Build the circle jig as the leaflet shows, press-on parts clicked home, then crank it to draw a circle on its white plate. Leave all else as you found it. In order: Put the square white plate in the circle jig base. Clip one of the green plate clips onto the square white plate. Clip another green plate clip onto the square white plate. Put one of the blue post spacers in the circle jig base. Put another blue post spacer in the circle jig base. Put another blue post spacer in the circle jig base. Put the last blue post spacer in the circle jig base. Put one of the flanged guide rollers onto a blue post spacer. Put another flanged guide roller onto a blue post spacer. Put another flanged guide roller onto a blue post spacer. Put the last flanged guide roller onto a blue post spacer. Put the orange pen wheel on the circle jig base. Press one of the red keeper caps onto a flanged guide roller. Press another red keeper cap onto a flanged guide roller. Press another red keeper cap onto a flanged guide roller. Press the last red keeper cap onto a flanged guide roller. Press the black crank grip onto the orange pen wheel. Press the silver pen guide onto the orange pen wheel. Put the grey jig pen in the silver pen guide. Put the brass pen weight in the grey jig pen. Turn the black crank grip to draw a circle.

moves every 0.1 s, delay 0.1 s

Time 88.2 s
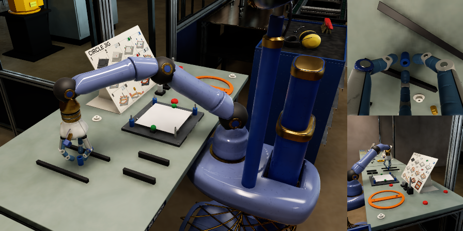C532 R420675471500600500412500547032t500476647i521512646m480512647e492613509

hold
hold
Rt500504499i498499500m503498499
R500500500t500506499i496498500m505497499
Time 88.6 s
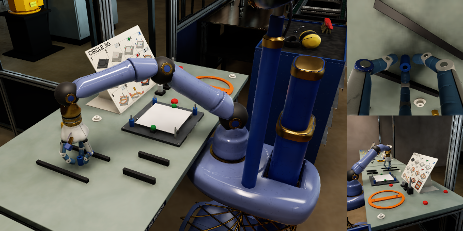C532 R420678471500600500412500547032t500476647i521512646m480512647e491613509

Rt500506500m505497500
Rt500504500i496498500
Rt500504500i496498500m504498500
Rt500505500i496498500m504497500
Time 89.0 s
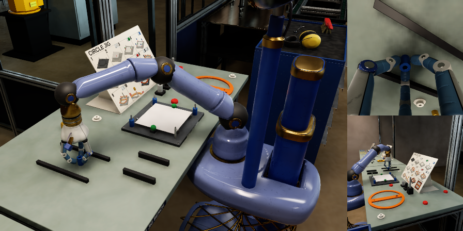C532 R420678471499600500412500547021t500483647i517510646m484509647e491613509

Ri496498500m504497500
Rt500501500i499499500m501499500
Rt500503498i495497497m505497497
Rt500507496i491494495m509494494
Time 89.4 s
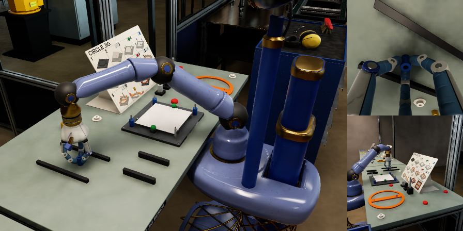C532 R420677471499600500412499547017t500484647i515509647m486508648e491613509

Rt500509495i489494494m511493493
hold
Rm510494495
hold
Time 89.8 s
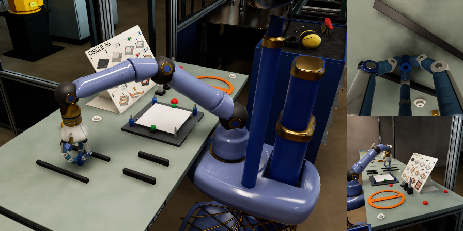C532 R420678471500600500412500547015t500486646i514508646m487508646e491613509

hold
R503491501
R508483503500501500500
R519481508500504500500
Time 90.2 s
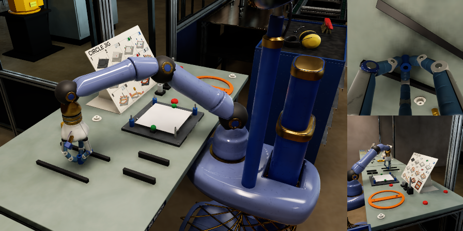C532 R421675471499600500412499547015t500486646i514508646m487508646e492612510

R530483513500506500500
R538482516500508500500
R541481518500509499500
R543479519500509499500
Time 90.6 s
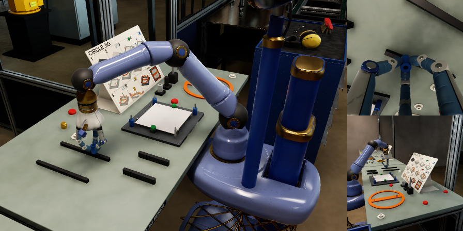C532 R434667477498600500417499555015t500486646i514508646m487508646e503600515

R544479519500509499500
R545481519500509499500
R545484519500509499500
R547487520500509499500
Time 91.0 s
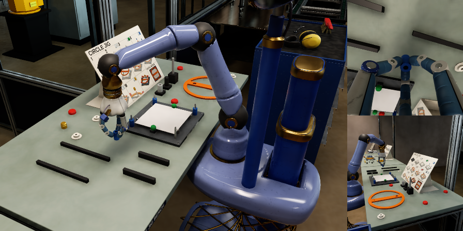C532 R454659485498600500425499566015t500486646i514508646m487508646e525586519

R547492520500509498500
R547497520500509498500
R547501520500509499500
R548504520500509499500
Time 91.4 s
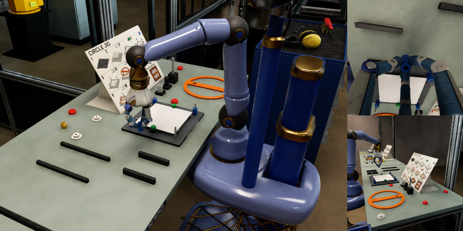C532 R475657493498600500435499576015t500486646i514508646m487508646e550579512

R547505520500509498500
R543505518500508499500e544509473
R539504516500507499500
R532503514501506499500
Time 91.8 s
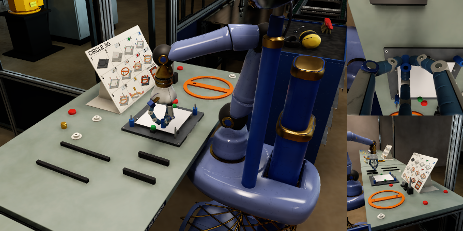C532 R494659501498600500445499583015t500486646i514508646m487508646e573581500

R524502511501505499500
R514501505
hold
R500500501500500499500
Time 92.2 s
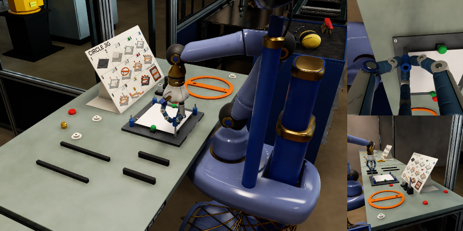C532 R503660505498600500450499586015t500486646i514508646m487508646e584585494

hold
hold
R500501500
R501503499
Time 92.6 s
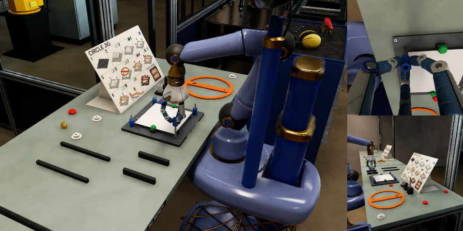C532 R503660505499600500450499587015t500486646i514508646m487508646e584585495

R501504499
R500504500
R500505500
R500507500
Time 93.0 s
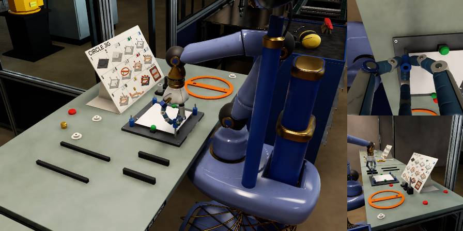C532 R503662505499600500450500587015t500486646i514508646m487508646e583585495

R500509500
R500511500
R500513500
R500516500
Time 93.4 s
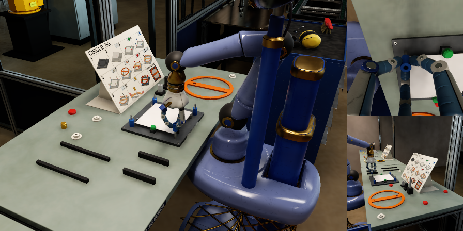C532 R503667505499600500450499586015t500486646i514508646m487508646e583585495

R500518501t500507497i489495494m509493494
R500517501
R500512500
R500506500
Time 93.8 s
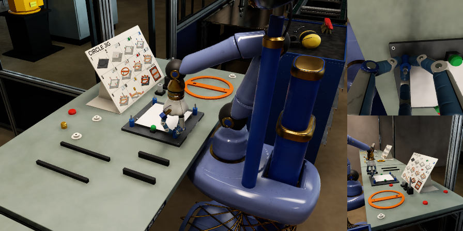C532 R503674505500600500450500586015t500485646i514508646m487507646e580584496

hold
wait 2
Rt500504498i495498498m505497498
Rt500499500i500499500m501500500
Ri501500500m499500500
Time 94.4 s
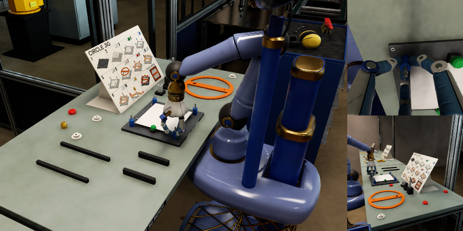C532 R503675505499600500450500586015t500485646i514508646m486507646e579583497

Rt500498500i501501500m499501500
Rt500498500i501501500m498501500
Rt500498500i502501500
hold
Rt500498500i501501500m499501500
R500491500t500495500i504503500m495503500
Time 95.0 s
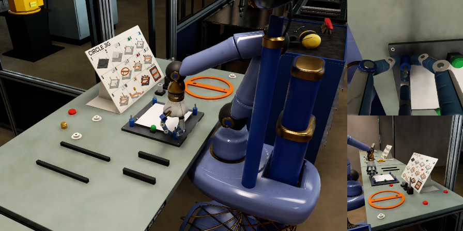C532 R503675505499600500450500586021t500481647i517509646m484509646e579583497

R498474500t500493500i506504500m493504500
R487471501t500494500
R468482502
R454494503
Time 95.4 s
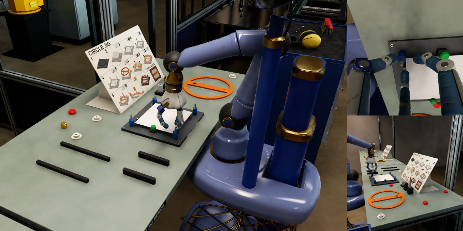C532 R499666505499600500450499587035t500474647i522513646m478512646e580584496

R449501504
R449504504
R449506503500499501500
R448506503
